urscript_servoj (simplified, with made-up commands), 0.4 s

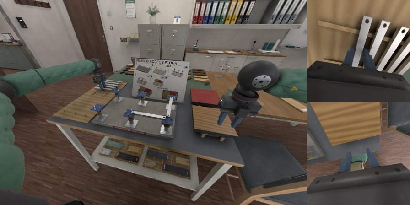R joints 101 62 -87 139 -77 94 -100, 499 -219 123, 0 0 -100, -3 -100 0, 42. L joints 95 64 -98 78 93 -87 -77, 841 628 7, 0 0 -100, 100 -3 0, 27. Torso joints 519. Base. Camera 146 20 453, 78 17 -60, 21 -98 0
right: servoj([1.7672, 1.0760, -1.5123, 2.4316, -1.3430, 1.6449, -1.7417])
right: rq_move(158)
left: servoj([1.6531, 1.1180, -1.7023, 1.3688, 1.6151, -1.5113, -1.3496])
left: rq_move(192)
set_torso([0.519])
set_base([0.000, 0.000, 0.0000])

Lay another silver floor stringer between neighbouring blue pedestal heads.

left: servoj([1.6579, 1.1200, -1.6989, 1.3709, 1.6157, -1.5195, -1.3496])
left: rq_move(239)
set_base([0.000, 0.000, 0.0001])
